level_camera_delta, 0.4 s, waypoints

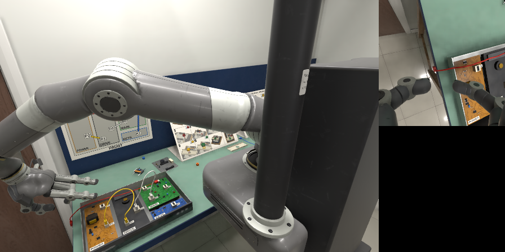R -468 469 497, 17 93 32, 94 -26 24, 35, tips 0 -30 157, 30 124 157, 0 28 160, -30 125 157. Base. Camera 1380, -2 37 93, 100 5 0

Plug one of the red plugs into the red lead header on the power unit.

R500497501500500500501t500499501i500500500m500500500r500500500 B500500500
